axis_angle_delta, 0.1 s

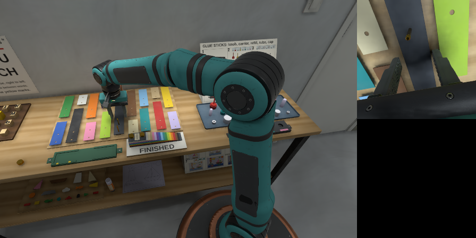R 607 424 817, 0 0 -100, 8 100 0, 50. Camera -89 344 1448, 67 -21 -71, -27 -96 2

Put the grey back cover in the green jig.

position: 0.0 0.0 -1.0; rotation: 0.66 -0.75 -0.01 0.1
